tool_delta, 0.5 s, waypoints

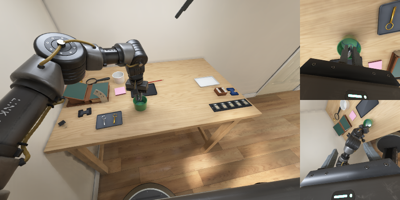R 58 52 468, -58 81 12, 78 59 -19, 80. L -66 482 465, 1 100 2, -98 1 21, 13. Base. Camera 583, 0 73 68, 100 0 0

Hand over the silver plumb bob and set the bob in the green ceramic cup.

R500500500 L494502557500500500487 B500500500
